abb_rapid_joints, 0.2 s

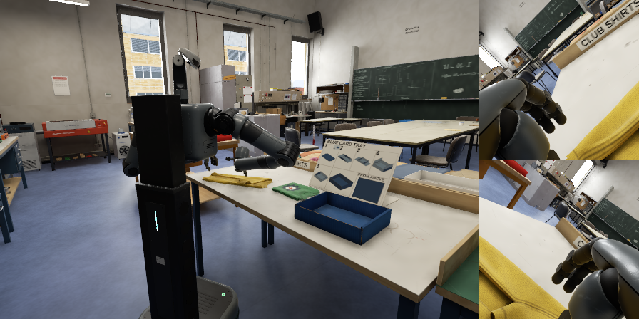R joints 15 64 -62 130 -22 -56 86, 476 -122 879, 36 8 -93, 91 16 37, 47, tips 17 15 123, 26 78 125, 6 78 124, -15 78 121. L joints -9 34 -32 125 -11 -48 39, 509 151 875, 37 -6 -93, -91 20 -37, 47, tips 17 -15 123, 26 -78 125, 6 -78 125, -15 -79 121. Torso joints 668. Base. Camera -909 -772 1292, 87 44 -22, 45 -89 -2
T_ROB_R: MoveAbsJ [14.5,63.8,-62.3,130.2,-21.9,-55.7,86.2], vmax, fine, tool0;
T_ROB_R: g_MoveTo 47.2;
T_ROB_R: Set_thumb [16.7,14.7,123.1];
T_ROB_R: Set_index [26.4,78.5,124.9];
T_ROB_R: Set_middle [5.6,78.5,124.4];
T_ROB_R: Set_ring [-15.4,78.5,121.1];
T_ROB_L: MoveAbsJ [-8.6,33.8,-31.6,125.4,-10.6,-48.3,39.4], vmax, fine, tool0;
T_ROB_L: g_MoveTo 47.0;
T_ROB_L: Set_thumb [16.7,-14.9,123.3];
T_ROB_L: Set_index [26.4,-78.4,124.8];
T_ROB_L: Set_middle [5.6,-78.5,124.7];
T_ROB_L: Set_ring [-15.4,-78.8,120.8];
Set_torso [668.4];
Set_base [0.0,0.0,0.0];

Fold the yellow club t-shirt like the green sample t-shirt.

T_ROB_R: MoveAbsJ [21.0,63.8,-63.4,129.1,-12.6,-50.7,79.3], vmax, fine, tool0;
T_ROB_R: Set_thumb [16.6,14.8,123.1];
T_ROB_R: Set_index [26.4,78.7,124.3];
T_ROB_R: Set_middle [5.6,78.6,124.1];
T_ROB_R: Set_ring [-15.1,78.7,121.7];
T_ROB_L: MoveAbsJ [-7.2,42.6,-30.6,129.4,2.7,-46.6,34.3], vmax, fine, tool0;
T_ROB_L: g_MoveTo 47.7;
T_ROB_L: Set_thumb [16.6,-14.9,123.3];
T_ROB_L: Set_index [26.5,-79.2,124.4];
T_ROB_L: Set_middle [5.6,-79.4,124.8];
T_ROB_L: Set_ring [-15.8,-78.8,120.8];
